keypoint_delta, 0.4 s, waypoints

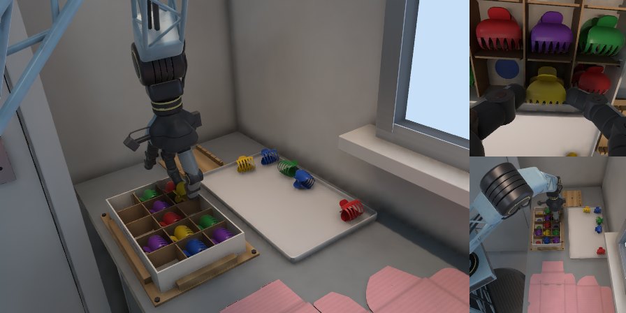R -149 452 773, 3 100 6, -55 -3 83, 43, tips 0 -36 176, 30 119 162, 0 30 178, -30 120 160. Base. Camera 527, -4 46 89, 100 8 0

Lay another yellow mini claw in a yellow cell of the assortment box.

R500504500497501504502501497t500501499i500504496m500498500r500500500 B500500500
